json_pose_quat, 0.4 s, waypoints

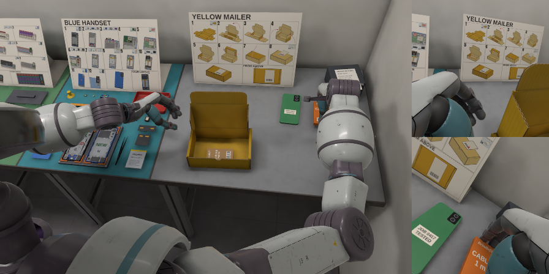R 898 -443 31, 1 -1 -100, 99 11 1, 105, tips 22 -5 154, 29 120 156, 6 120 154. L 664 47 133, 11 -63 -77, -98 -18 0, 36, tips 22 -30 153, 30 -86 155, 6 -86 155. Base. Camera 22 -358 986, 55 25 -79, 29 -95 -10
{"right": {"position": [0.898, -0.443, 0.031], "rotation": [0.006, 0.668, 0.744, 0.001], "gripper": 0.105, "thumb": [0.022, -0.005, 0.154], "index": [0.029, 0.120, 0.156], "middle": [0.006, 0.120, 0.154]}, "left": {"position": [0.664, 0.047, 0.133], "rotation": [0.218, 0.722, -0.602, 0.260], "gripper": 0.036, "thumb": [0.022, -0.030, 0.153], "index": [0.030, -0.086, 0.155], "middle": [0.006, -0.086, 0.155]}, "base": [0.000, 0.000, 0.000]}

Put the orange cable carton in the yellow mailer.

{"right": {"position": [0.899, -0.443, 0.075], "rotation": [0.005, 0.668, 0.744, 0.000], "gripper": 0.090, "thumb": [0.020, 0.009, 0.156], "index": [0.029, 0.114, 0.158], "middle": [0.006, 0.110, 0.154]}, "left": {"position": [0.664, 0.047, 0.132], "index": [0.030, -0.087, 0.154], "middle": [0.006, -0.086, 0.154]}}
